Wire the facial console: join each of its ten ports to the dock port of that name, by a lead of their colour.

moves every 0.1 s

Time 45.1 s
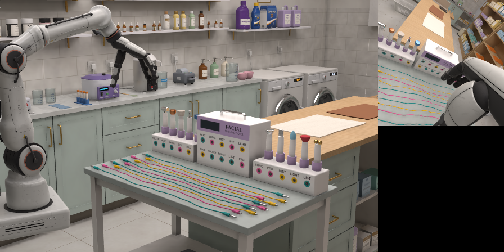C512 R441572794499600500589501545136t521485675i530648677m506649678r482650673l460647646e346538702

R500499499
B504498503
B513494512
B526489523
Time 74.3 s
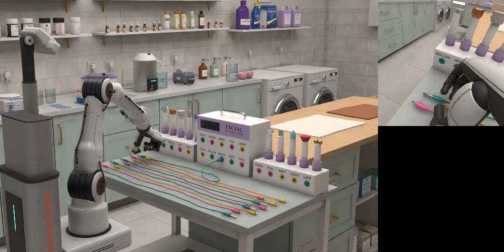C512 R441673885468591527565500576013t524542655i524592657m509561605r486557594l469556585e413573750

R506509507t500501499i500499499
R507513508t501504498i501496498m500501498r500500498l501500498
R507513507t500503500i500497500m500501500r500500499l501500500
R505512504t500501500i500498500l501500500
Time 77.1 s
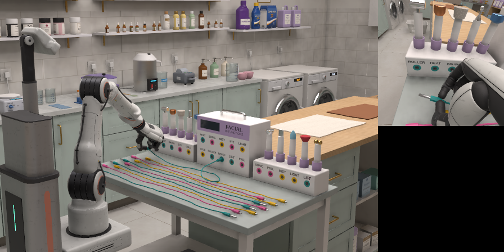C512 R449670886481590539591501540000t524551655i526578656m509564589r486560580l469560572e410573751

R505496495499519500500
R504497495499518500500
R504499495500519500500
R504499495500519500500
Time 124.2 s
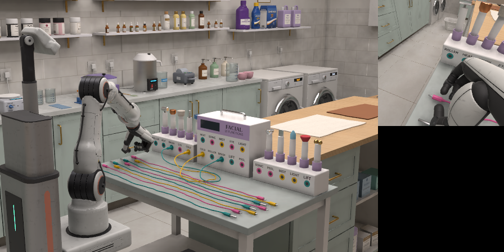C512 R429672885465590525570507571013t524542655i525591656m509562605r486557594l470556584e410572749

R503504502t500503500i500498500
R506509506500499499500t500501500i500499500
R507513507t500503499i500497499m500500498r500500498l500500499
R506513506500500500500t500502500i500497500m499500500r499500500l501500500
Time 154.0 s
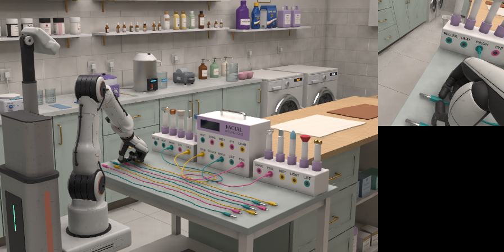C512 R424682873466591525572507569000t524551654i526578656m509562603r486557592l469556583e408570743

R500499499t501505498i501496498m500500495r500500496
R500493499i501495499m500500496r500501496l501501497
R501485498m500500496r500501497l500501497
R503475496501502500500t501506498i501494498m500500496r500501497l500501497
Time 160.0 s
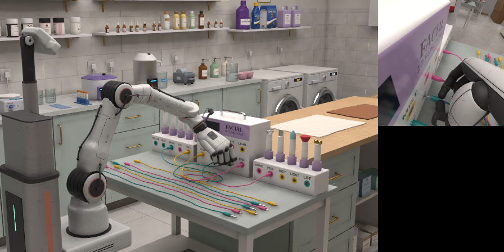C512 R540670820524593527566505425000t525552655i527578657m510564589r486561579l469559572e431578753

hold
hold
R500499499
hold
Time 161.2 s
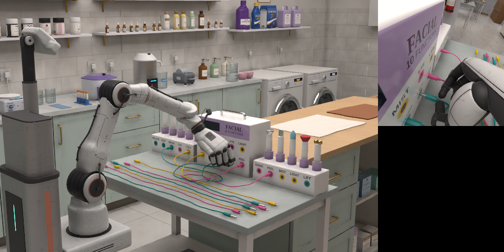C512 R538670818524593527566505425000t525550655i527580657m509563593r486559583l469557575e429576751

R495500495i500494500r500498511
Rt500504500
Ri501495499m500500501
Rt500499500i500498499
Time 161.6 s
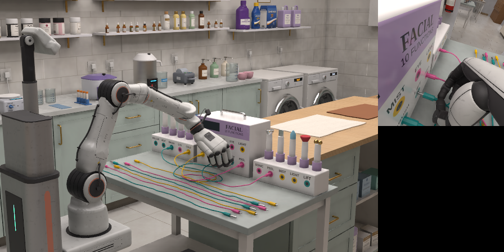C512 R537670817524593527566505425000t525556655i527575658m509562605r486557594l469555585e428576750

Rt500503498i500495497m500500499r500500499l501500499
Rt501506497i501493496m500499495r500500496l501501496
R500499500t501509496i502490495r500500496
R502498502m500500495r500500496l501501496
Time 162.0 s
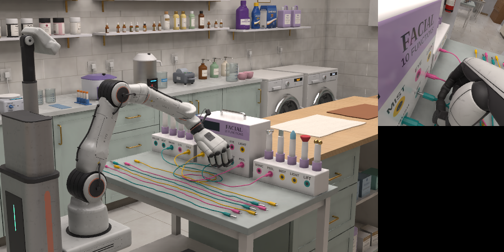C512 R537670817524593527566505425000t524555655i527574657m509561601r486557590l470556581e429576750

R504497504m500500495r500500496l501501496
R505498505t501510495i502490494r500501496
R505498506m500500496r500501496l500501497
R506499507m500500496r500501496l500501497
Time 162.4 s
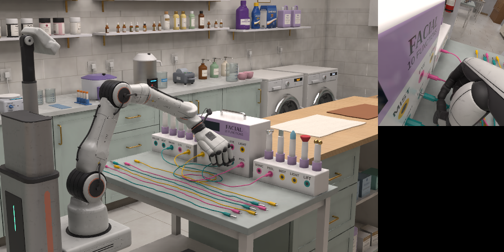C512 R538669818524593527566505425000t523555655i526574658m509561596r486558586l470557577e430577751

R507499508
R507499508m500501496r500501496l500501497
R507499508
R507499508
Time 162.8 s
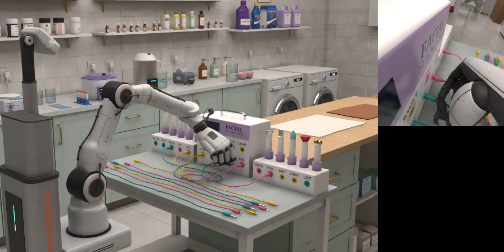C512 R541669820524593527566505425000t521555655i526574658m509562591r486559581l469559573e432578753

R506499508m500502498r499502498l500501499
hold
hold
R500499502t504509496i502490494r500501500
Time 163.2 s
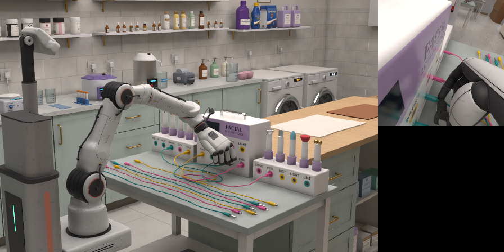C512 R541669820524593527565505424000t521555655i526575658m509564589r486560579l469560572e432578754

R497499498t504501498i501499497m500500503r500500504l502498503
R496500496500499500500t503491501i499511499m500499508r500498506l502495506
R495498496t502487500i498516499m499498514r500497511l501497510
R494490494i498515501r500499506
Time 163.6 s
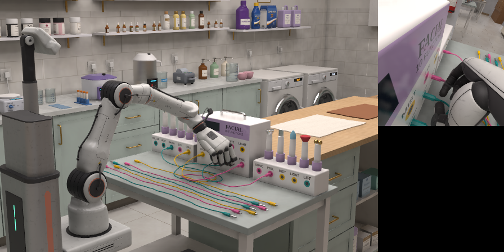C512 R539669820524593527566505425008t524545655i525588656m509562601r486557589l470556581e431577752

R492482491i499507501m500499507r500500503l500500505
R487475483500502500500i500501500m500500503r500500503
R484473475500504500500l500500502
R480476465499506500500r500500503
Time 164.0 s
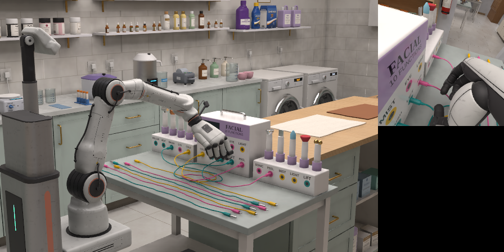C512 R534658811526593527563505423013t524542655i525591657m509562605r486557593l469556584e424573746

R478482457498509500500
R477485453498511500500
R478486451498511500500
R482487451497513500500
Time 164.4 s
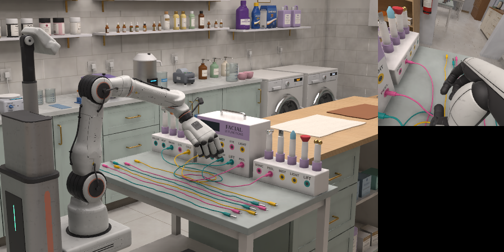C512 R525653794529593522553503415013t524542655i525591656m509562605r486558594l469556585e414569734

R486487450496516500500
R493489454496518500500
R500492458496519500500
R508495463496519500500
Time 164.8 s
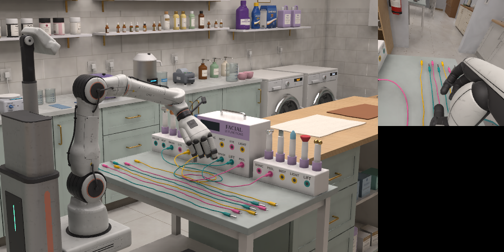C512 R522648771535593509527499404013t524542655i525591656m509562605r486558594l469556585e410569729

R513497467496520500500
R516498472496520500500
R519499475496519499500
R522500476496519499500
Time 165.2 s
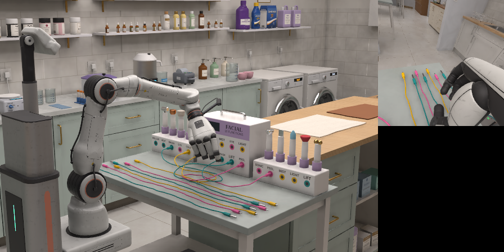C512 R529647759535593494499494400013t524542655i525591656m509562605r486558594l469556585e418570735

R523502478496519499500
R524503480496519499500
R525504480496519499500
R526506481497519499500
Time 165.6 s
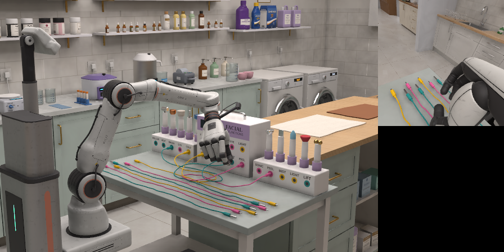C512 R540648749532592480471489405013t524542655i525591656m509562605r486558594l469556585e434576742

R528509482497519498500
R530513485496519498500
R531517487496518499500
R531522490497516499500
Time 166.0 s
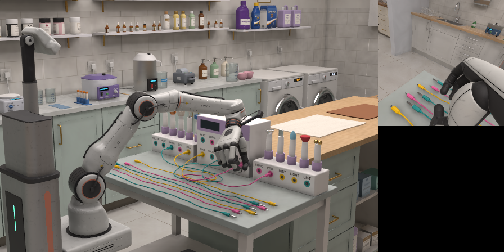C512 R552654743526591467445485418013t524542655i525591656m509562605r486558594l469556585e454588749

R531525493498514499500
R528528494498511499500
R524530493498508498500
R518527493499505498500
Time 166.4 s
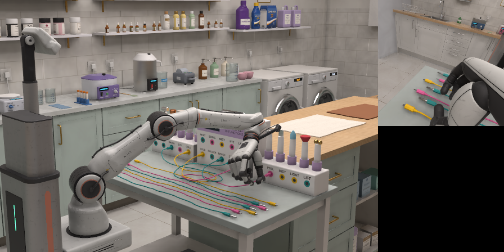C512 R563667740520590461432484428013t524542655i525591656m509562605r486558594l469556585e472608752

R511520495500502499500
R505512496
hold
R500499500
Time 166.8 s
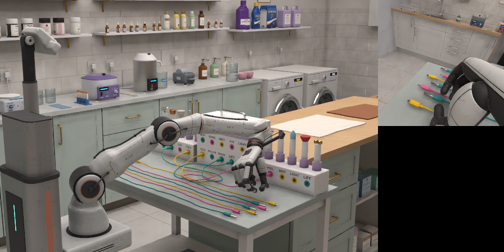C512 R566672738520590461432484429013t524542655i525591656m509562605r486558594l469556585e476613752

hold
hold
hold
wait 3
R495504496
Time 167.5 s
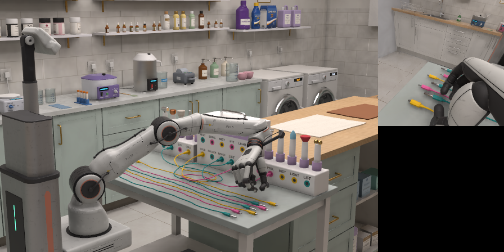C512 R566672738521590461432484428013t524542655i525591656m509562605r486558594l469556585e476613752

R491509492
R490511489
R491512490
R493513493
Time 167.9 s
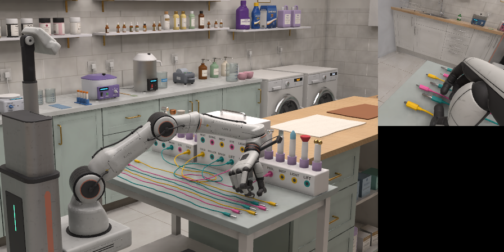C512 R562677734521590461432484428013t524542655i525591656m509562605r486558594l469556585e473608750

R496512497t500503500i500497500
R498508499t500505500i500495500
R499505499i500495500
R499501499t500503500i501495500
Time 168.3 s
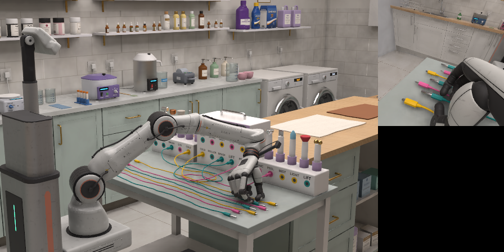C512 R562681734521590461432484429007t525546655i525587657m509562605r486558594l469556585e473608750

Rt500502500i501495500
Rt500502500i501495500
Rt500503500i500495500
Rt499504500i500495500
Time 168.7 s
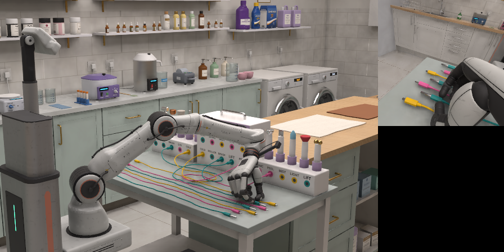C512 R562681734521590461432484429002t525549655i526582657m509562605r486558594l469556585e473608750

Ri500495500
Rt500504500i500499500
Rt500499500
Rt501503498i501495497m500500499r500500499l501500499
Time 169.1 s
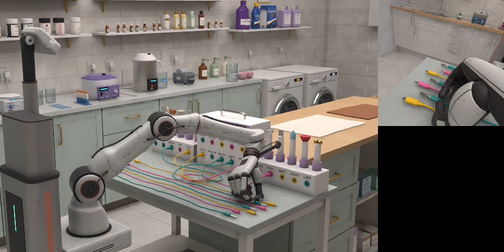C512 R562681734521590461432484429000t524552655i526580657m509562605r486558594l469556585e473608750

Rt500506497i501492496m500500496r500500496l501500496
Rt501509496i502490495m500500495
Rm500500495r500500496l501501496
Rt501508497i502491496m500500496r500500496l501501496
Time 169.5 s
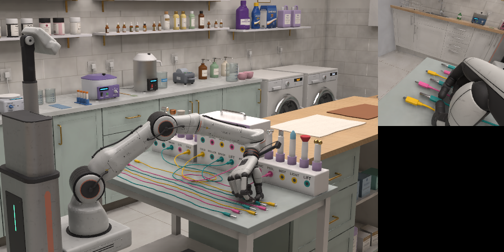C512 R562681733521590461432484429000t525551655i527579657m509562600r486557589l470556581e473608750

Rt501507497i501493496m500500496r500500496
R499498500i501492496m500500496r500501496l500501497
R499493501m500500496r500501496l500501497
R499485501m500500496r500501496l500501497
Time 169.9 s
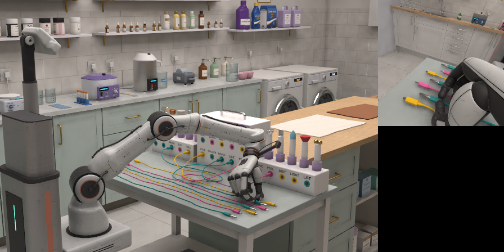C512 R562680734521590461432484428000t525551655i527578657m509562595r486558584l470558576e473607750

R500478501500497499500m500500496r499501496l500501497
R503475501501492500500t501508497m500501496l500501497
R507479501502487500500t501508496r499502498
R511487501502484500500t501509496i501491495m500502498
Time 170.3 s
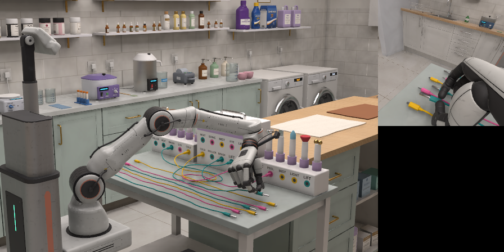C512 R564671734525590465440486421000t525551655i527578657m509563590r486559580l469559573e469602749

R513493502502483500500r500502499
R514496501502482500500t501510495i501490495
R513497501503482499500
R514497500503481499500
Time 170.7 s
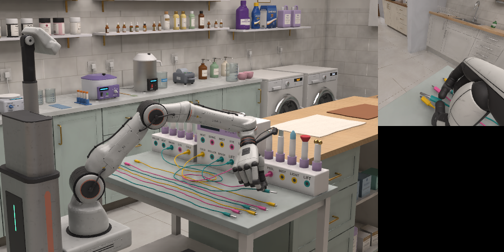C512 R570670735531591473460487409000t524551655i526578657m509564589r486561579l469559572e463595747

R514497500503481499500
R514498500503481499500
R514497500503481499500
R514497500502481500500
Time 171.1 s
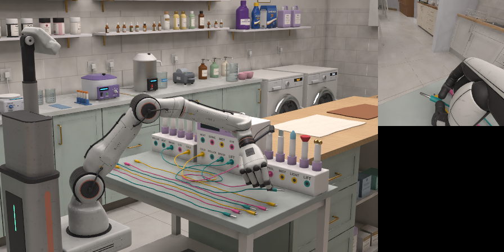C512 R577669736538592489490492401000t524551655i526578657m509564589r486561579l469559572e457589743

R515497500502481500500
R515498499503481499500
R515498499503481499500
R514497499503481499500
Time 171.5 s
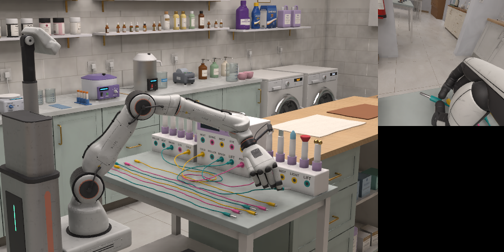C512 R585669737539592503519495402000t524551655i526578657m509564589r486561579l469559572e453585739

R514497499503482499500
R515497499503481499500
R515498499503481500500
R515498500503482500500
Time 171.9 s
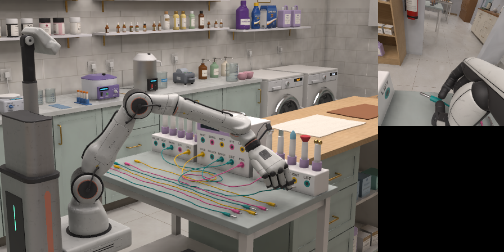C512 R591669738535592517545499411000t524551655i526578657m509564589r486561579l469559572e452583734

R516498501503483499500
R518499503502484499500
R520502506502486499500
R521505510502488499500
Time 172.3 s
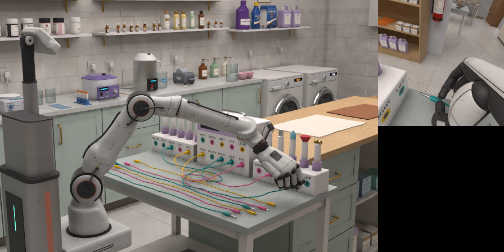C512 R599669740530591528565502424000t524551655i526578657m509564589r486561579l469559572e455585731

R518506511502492499500
R513505510
R506503506
Rt500509496i502491495
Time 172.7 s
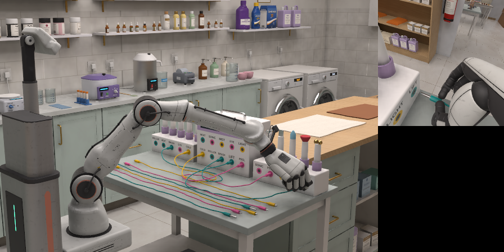C512 R605671745528591531570503429000t524551655i526578657m509564589r486561579l469559572e461589731

Rt500506497i501494496
Rt500505498i501494497
Rm500499501
Rl500500501
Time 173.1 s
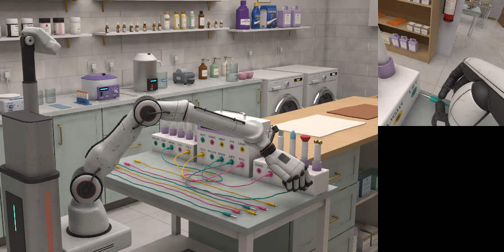C512 R605671744528591531570503429000t524551655i526578657m509564589r486561579l469559572e460589731

R499498501500499499500
R501496503501497499500t500506497
R502495504501496499500l501500500
R501496503m500501500
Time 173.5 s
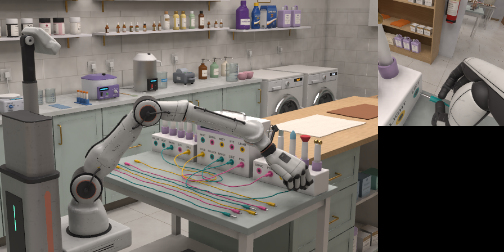C512 R606671746528590533573503431000t524551655i526578657m509563589r486561580l469559573e461589731

R501498503
R502498503
R502499503t500507497i501493497
R502498503
